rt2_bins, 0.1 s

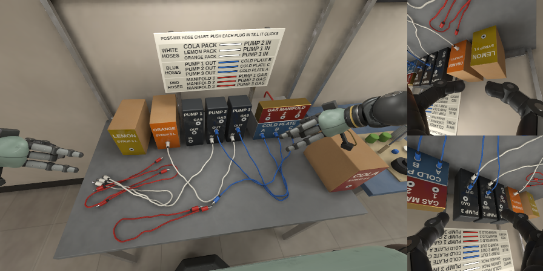R 490 -387 329, 54 38 -75, -58 82 0, 76, tips 0 -48 145, 23 103 129, 0 46 146, -23 103 129. L 492 389 333, 55 -39 -74, 57 82 0, 25, tips 0 22 129, 23 -101 130, 0 -21 130, -23 -101 131. Base. Camera 131 -10 738, 66 -9 -74, -13 -99 0

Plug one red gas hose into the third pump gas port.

0 128 129 128 128 128 128 103 128 128 128 128 128 128 128 128 128 128 128 128 128 129 128 128 128 128 204 128 128 128 128 128 128 128 128 128 128 128 128 128 127 128
